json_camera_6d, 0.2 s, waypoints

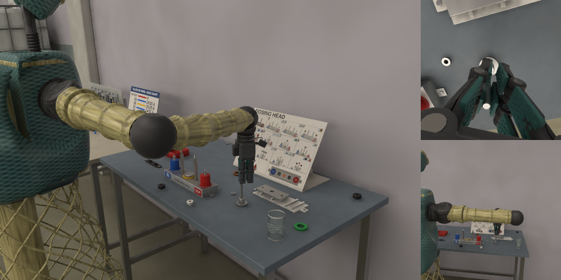R 133 142 1388, 3 95 30, 11 29 -95, 9. Base. Camera 668, -4 -95 -30
{"arm": {"position": [0.133, 0.142, 1.388], "rotation": [0.993, -0.061, 0.098, 0.112, 0.292, -0.950], "gripper": 0.009}, "base": [0.000, 0.000, 0.000]}

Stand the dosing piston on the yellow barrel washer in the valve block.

{"arm": {"position": [0.133, 0.133, 1.386], "rotation": [0.993, -0.061, 0.098, 0.112, 0.294, -0.949], "gripper": 0.006}, "base": [0.000, 0.000, 0.000]}
